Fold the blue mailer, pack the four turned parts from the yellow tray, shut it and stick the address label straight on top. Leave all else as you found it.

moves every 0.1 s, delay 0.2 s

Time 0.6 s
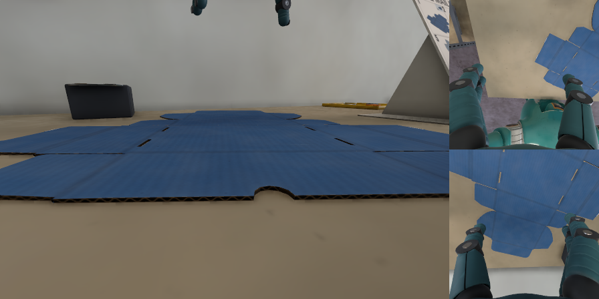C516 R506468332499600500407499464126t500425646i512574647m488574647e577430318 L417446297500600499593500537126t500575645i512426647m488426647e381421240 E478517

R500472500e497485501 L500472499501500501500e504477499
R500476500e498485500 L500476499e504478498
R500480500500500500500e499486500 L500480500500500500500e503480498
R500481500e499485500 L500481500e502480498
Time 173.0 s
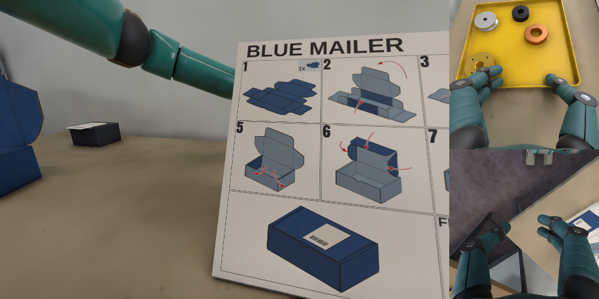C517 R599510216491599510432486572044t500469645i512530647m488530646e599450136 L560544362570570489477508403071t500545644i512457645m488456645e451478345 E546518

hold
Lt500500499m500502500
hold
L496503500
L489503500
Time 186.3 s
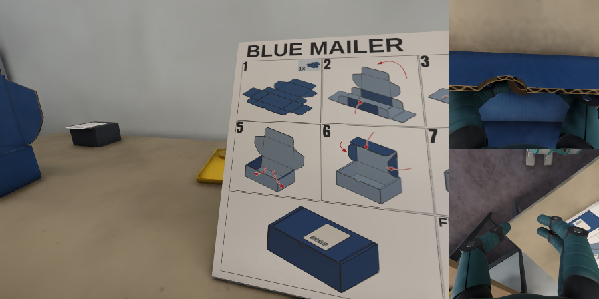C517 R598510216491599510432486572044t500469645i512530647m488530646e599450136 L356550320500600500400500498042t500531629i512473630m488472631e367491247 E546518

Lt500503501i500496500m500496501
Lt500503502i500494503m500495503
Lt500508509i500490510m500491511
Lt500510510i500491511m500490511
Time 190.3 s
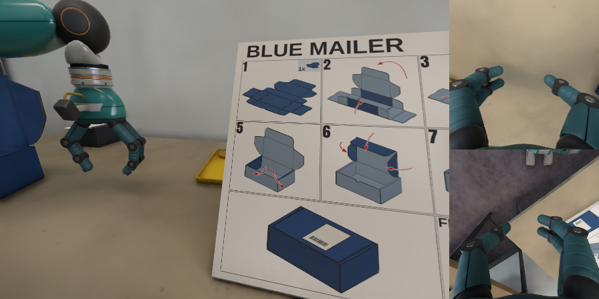C517 R598510216491599510432487572044t500469645i512530647m488530646e599450136 L445537333499600500400499499065t500541640i512459642m488459642e378484303 E546518

L541501531500503499500
L533500526
L529500522501502498500
L529500521501502499500e525513518
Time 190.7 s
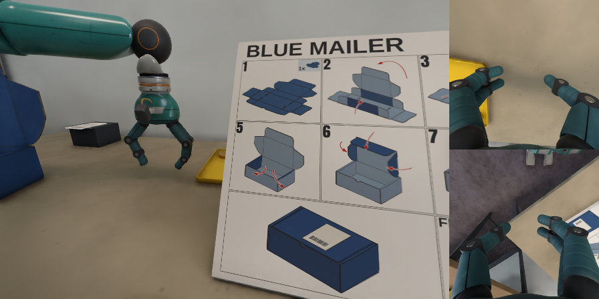C517 R598510216491599510432487572044t500469645i512530647m488530646e599450136 L466539345499600500400499504065t500541640i512459642m488459642e395474324 E546518

L533499521500502499500e529531518
L536498521500502499500
L541496522500502500500
L548495523500502500500
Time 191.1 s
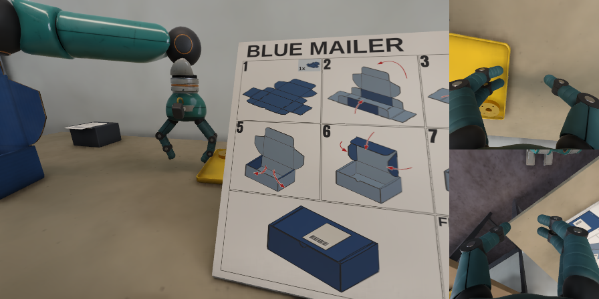C517 R598509216491599510432487572044t500469645i512530647m488530646e599450136 L479539354500600500400500507065t500541640i512459642m488459642e408477333 E546518

L554493523501503500500
L555492523
L556491522501502499500
L555490522501503499500
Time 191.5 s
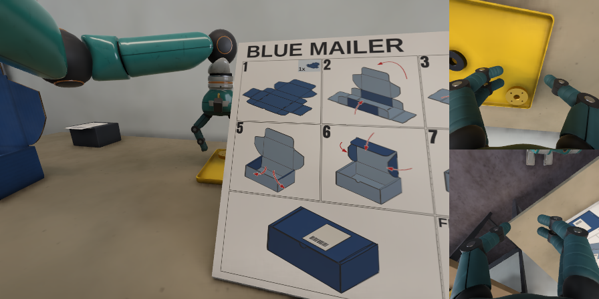C517 R598510216491599510432487572044t500469645i512530647m488530646e599450136 L500537364499600499401500511065t500541640i512459642m488459642e430488340 E546518

L550491520
L539493515501501500500
L524496510
L510499505501501499500
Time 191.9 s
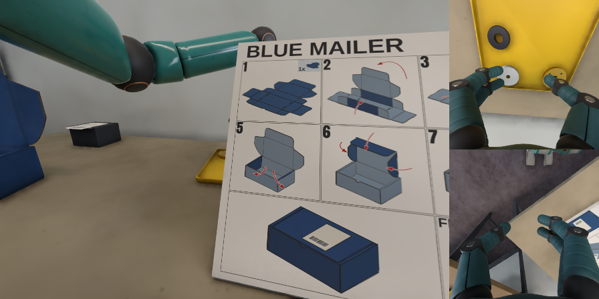C517 R598510216491599510432487572044t500469645i512530647m488530646e599450136 L523533372500600499401500514065t500541640i512459642m488459642e457489343 E546518

L502500501
hold
hold
L501512504i500501499m500501499
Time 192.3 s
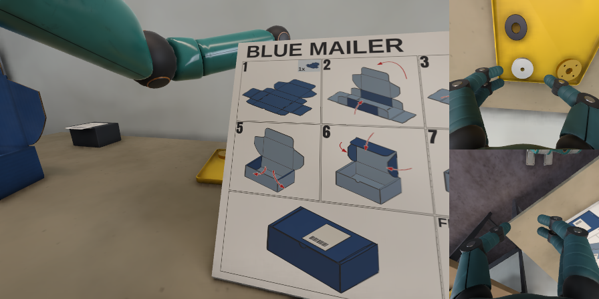C517 R598510216491599510432486572044t500469645i512530647m488530646e599450136 L530532375500600500401500515065t500541640i512459642m488459642e464488342 E546518

L502524507
L502530507
L502528505
L501523503500500500500
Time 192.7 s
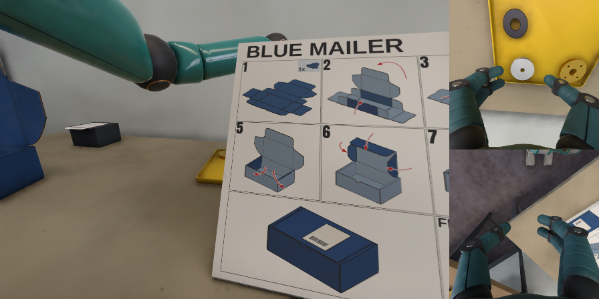C517 R598510216491599510432486572044t500469645i512530647m488530646e599450136 L530537376500600500401500515064t500541640i512460641m488460641e465490341 E546518

L500516501
L500511500
L500507500
L499506500
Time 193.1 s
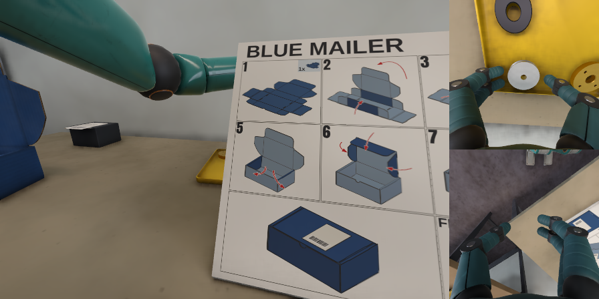C517 R598510216491599510432486572044t500469645i512530647m488530646e599450136 L531547378500600500401500515064t500541640i512460641m488460641e466493340 E546518

Lt500499500
Li500499501
Lt500499500
Lt500497498i500504495m500504495
L499508500t500494493i500505493m500505493
L500509500i500505493m500505493
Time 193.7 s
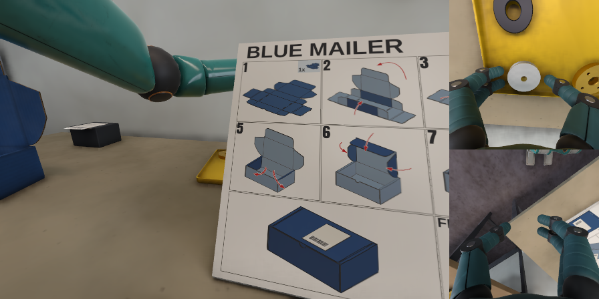C517 R598510216491599510432486572044t500469645i512530647m488530646e599450136 L531548378501600500401501515063t500541640i512461640m488461640e466494340 E546518

L501509500i500504495m500504495
L501508500t500497498i500505497m500504497
L501508499t500498498i500505498m500504498
L501507499t500497498m500504499
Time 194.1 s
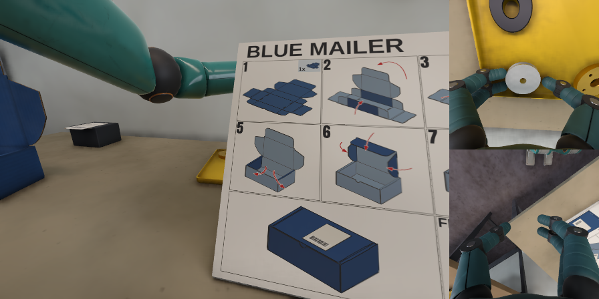C517 R598510216491599510432486572044t500469645i512530647m488530646e599450136 L531549378500600500401500515052t500536632i512467632m488467632e467494340 E546518

L500506499t500497501i500505500m500505500
Lt500501504i500499501
Li500499501m500501501
Lt500496499i500502499m500501499
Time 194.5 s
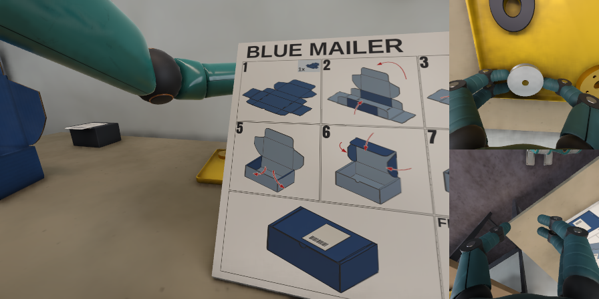C517 R598510216491599510432486572044t500469645i512530647m488530646e599450136 L531550378500600500401500515046t500535630i512471630m488472630e467495340 E546518

Lt500492498i500506498m500504498
Lt500490497i500508497m500507497
L500504499i500507498
L500499499i500508499
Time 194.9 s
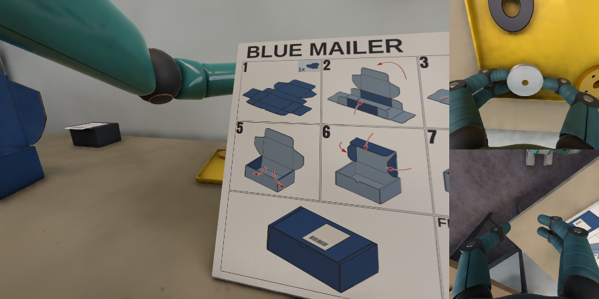C517 R598510216491599510432486572044t500469645i512530647m488530646e599450136 L531550378500600500401500515045t500533630i512471630m488472630e467495340 E546518

L499491499
L492475496
L482464492500499500500
L467475485500498500500
